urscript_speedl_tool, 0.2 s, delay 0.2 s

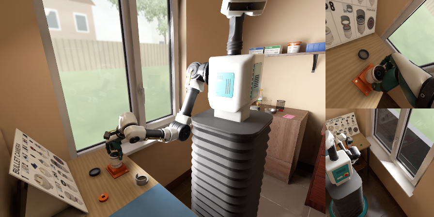R -260 435 679, 0 100 0, -84 0 54, 39, tips 14 9 124, 15 83 125, 6 44 65, -10 43 56, -22 42 51. Base. Camera 520, -1 28 96, 100 5 0

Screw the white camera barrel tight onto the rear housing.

speedl(in_tool([-0.003, 0.000, -0.002, 0.01, -0.02, -1.82]), a=5)
rq_move(148)
set_thumb([0.000, 0.000, 0.000])
set_index([0.000, 0.000, 0.000])
set_middle([0.000, -0.002, 0.013])
set_ring([0.000, -0.012, 0.021])
set_little([0.006, 0.000, 0.018])
set_base([0.000, 0.000, 0.00])
